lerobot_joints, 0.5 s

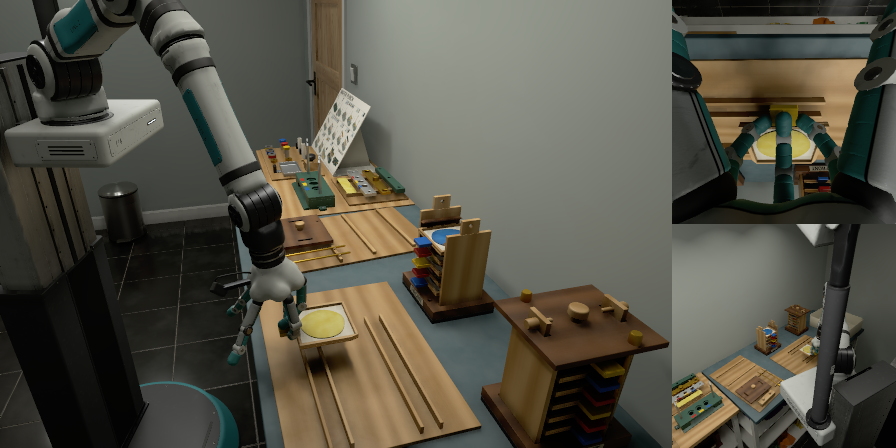R joints 36 57 93 16 25 -102, 547 -313 88, 15 4 -99, 61 78 12, 87, tips 0 -124 123, 114 -37 127, 15 16 146, 5 -7 134, -20 -9 146. Torso joints 925. Base. Camera 668 -1022 647, -3 90 -44, 100 3 -1
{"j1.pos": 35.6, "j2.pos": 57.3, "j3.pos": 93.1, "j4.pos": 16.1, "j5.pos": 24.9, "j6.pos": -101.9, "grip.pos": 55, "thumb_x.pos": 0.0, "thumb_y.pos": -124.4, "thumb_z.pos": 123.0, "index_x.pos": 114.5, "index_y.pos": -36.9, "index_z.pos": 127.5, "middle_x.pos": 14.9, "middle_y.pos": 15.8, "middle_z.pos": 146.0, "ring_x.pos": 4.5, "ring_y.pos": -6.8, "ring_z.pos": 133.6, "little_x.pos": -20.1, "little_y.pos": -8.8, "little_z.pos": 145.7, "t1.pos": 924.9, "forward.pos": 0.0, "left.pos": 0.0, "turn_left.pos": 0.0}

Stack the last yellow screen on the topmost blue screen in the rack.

{"j1.pos": 26.6, "j2.pos": 52.4, "j3.pos": 93.0, "j4.pos": 11.3, "j5.pos": 28.9, "j6.pos": -88.6, "grip.pos": 45, "thumb_x.pos": 0.0, "thumb_y.pos": -124.1, "thumb_z.pos": 123.6, "index_x.pos": 117.8, "index_y.pos": -38.4, "index_z.pos": 123.1, "middle_x.pos": 3.0, "middle_y.pos": 6.0, "middle_z.pos": 138.5, "ring_x.pos": 3.3, "ring_y.pos": -6.4, "ring_z.pos": 134.2, "little_x.pos": -8.1, "little_y.pos": -0.8, "little_z.pos": 138.8, "t1.pos": 925.0, "forward.pos": 0.0, "left.pos": 0.0, "turn_left.pos": 0.0}
